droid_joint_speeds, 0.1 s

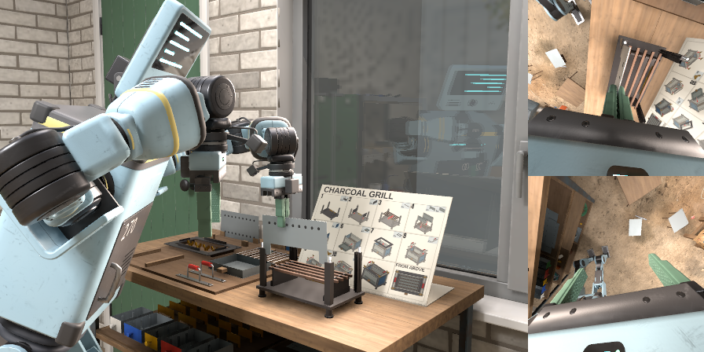R joints 148 75 -95 127 -64 108 -124, 330 -340 305, 1 0 -100, 0 -100 0, 110. L joints 129 34 -96 109 103 -87 33, 454 123 213, 3 -2 -100, 65 76 0, 2. Torso joints 445. Base. Camera 448 -1219 482, -3 99 -11, 100 3 0

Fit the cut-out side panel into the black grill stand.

[0.01, 0.00, 0.01, 0.02, 0.01, 0.00, 0.02, 0.00, -0.23, -0.04, -0.11, 0.01, -0.23, 0.14, 0.04, 1.00, 0.000, 0.000, 0.000, 0.00]
